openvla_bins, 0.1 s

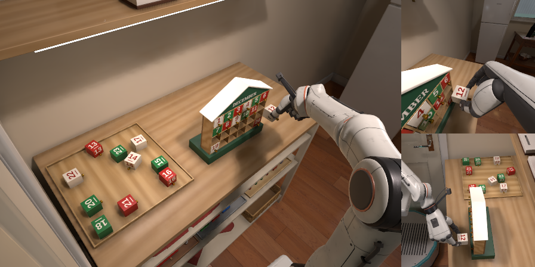R 298 -83 1053, -40 34 85, 73 -44 51, 21, tips 21 38 176, 21 97 178, 9 64 89, -14 61 79, -31 59 72. Base. Camera 852, 6 -71 -71

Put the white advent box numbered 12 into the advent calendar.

128 127 130 129 129 130 11 128 128 128 128 128 128 128 128 128 128 128 128 128 128 128 128 128 128
